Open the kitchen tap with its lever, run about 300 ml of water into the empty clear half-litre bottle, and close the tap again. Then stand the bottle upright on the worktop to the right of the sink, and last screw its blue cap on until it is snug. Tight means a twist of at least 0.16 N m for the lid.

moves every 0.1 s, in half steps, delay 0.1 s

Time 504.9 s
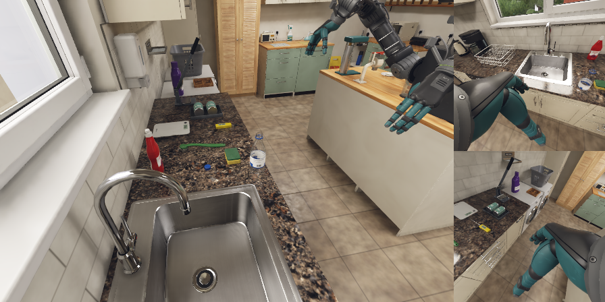C534 R607551524480595475468517593096t515488623i521606624m504606625r487607622e690517574 L622571392480592534568488572096t515512623i521394624m504394625r487393622e709576349

hold
B502500500
B507500502
B514500504
B521500505
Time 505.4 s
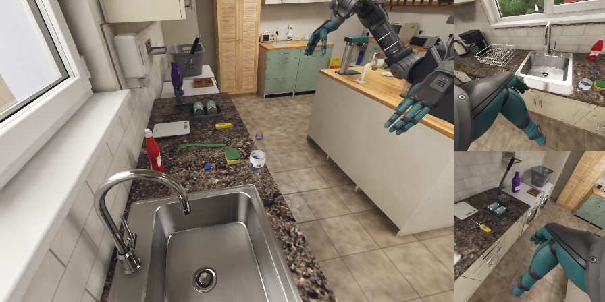C534 R605551523480595475468517593096t515488623i521606624m504606625r487607622e688517574 L621571391479592534568488573096t515512623i521394624m504394625r487393622e708576349

B528500507
B534500509
B540499510
B546498512
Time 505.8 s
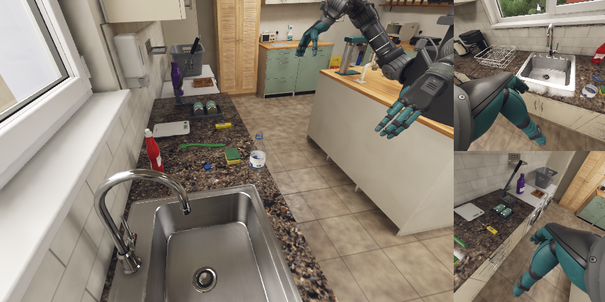C534 R592551517480595475466517592096t515488623i521606624m504606625r487607622e675517570 L610571386479592533566488574096t515512623i521394624m504394625r487393622e700576346

B551498513
B556498514
B560497515
B564496517
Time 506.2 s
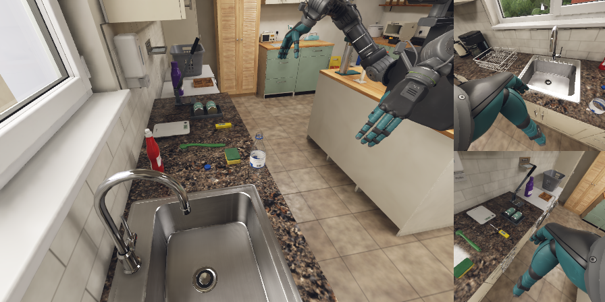C534 R567551508481595474462517591096t515488623i521606624m504606625r487607622e650517564 L591571377477592533563488577096t515512623i521394624m504394625r487393622e683576341

B567495517
B569494518
B570493518
B571492518
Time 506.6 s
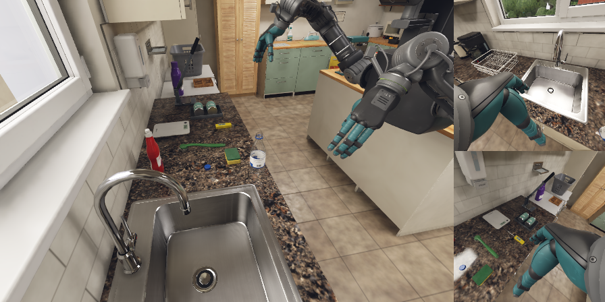C534 R536551495483595473457517589096t515488623i521606624m504606625r487607622e617517556 L567571366475592531559488580096t515512623i521394624m504394625r487393622e662576335

B572491518
B572490519
B570489518
B568488517
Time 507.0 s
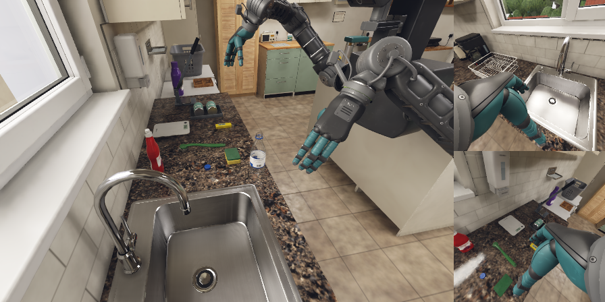C534 R504551482484595472452517586096t515488623i521606624m504606625r487607622e581517547 L541571355474592530554488583096t515512623i521394624m504394625r487393622e638576329

B565487517
B562487517
B558488515
B554488514
